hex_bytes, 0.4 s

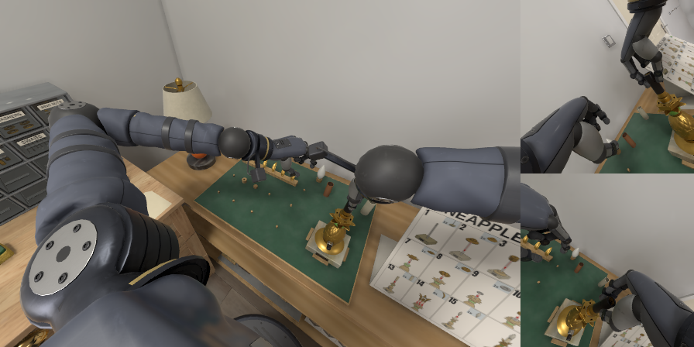R 222 358 261, 2 100 3, 64 -4 77, 11, tips 12 34 124, 25 59 126, 6 60 125, -10 41 57, -21 41 51. L 126 365 379, 48 87 13, -84 50 -23, 20, tips 15 -23 124, 15 -71 125, 7 -44 74, -10 -40 66, -21 -39 59. Base. Camera 611, 0 71 70, 100 0 0

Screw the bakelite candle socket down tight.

7FA8048097FB7FA976FFF8128018008007F17F98008008007F580E7F47FA8107FD800800800800800800CB2800800800800800800800800800800800800800800800800800800
